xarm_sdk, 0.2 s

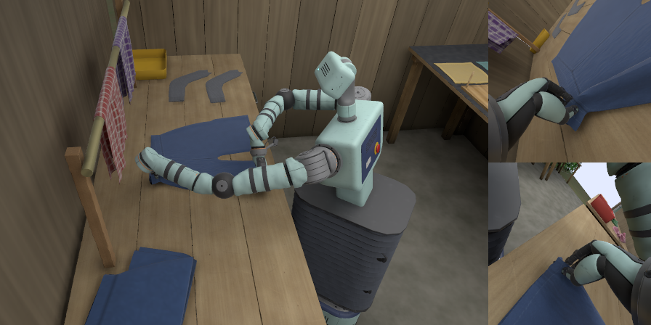R 299 206 854, -1 0 -100, -64 77 0, 0, tips 15 40 101, 18 49 105, 2 44 105. L 686 389 830, 0 -1 -100, -71 71 -1, 0, tips 15 -38 101, 17 -51 105, 2 -47 104. Base. Camera -168 1179 1893, 37 -66 -66, -85 -52 4
right.set_servo_cartesian([298.8, 206.3, 854.2, 179.7, -0.2, -140.2])
right.set_gripper_position(0)
right.move_thumb(14.6, 39.8, 100.7)
right.move_index(18.2, 49.1, 105.4)
right.move_middle(2.3, 44.5, 104.6)
left.set_servo_cartesian([685.6, 388.5, 830.2, -179.6, -0.5, -135.1])
left.set_gripper_position(0)
left.move_thumb(15.3, -37.7, 101.0)
left.move_index(17.2, -50.7, 104.9)
left.move_middle(2.0, -46.6, 104.2)
base.move(0.0, 0.0, 0.0)

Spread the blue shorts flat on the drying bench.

right.set_servo_cartesian([303.1, 202.4, 874.9, 179.7, -0.3, -140.2])
right.move_thumb(18.0, 64.3, 85.3)
right.move_index(15.8, 24.2, 92.2)
right.move_middle(4.2, 33.6, 98.5)
left.set_servo_cartesian([687.2, 386.8, 838.6, -179.6, -0.5, -135.0])
left.move_thumb(17.2, -63.7, 84.9)
left.move_index(16.7, -27.3, 93.4)
left.move_middle(3.8, -35.9, 98.5)
base.move(0.0, -0.1, 0.0)
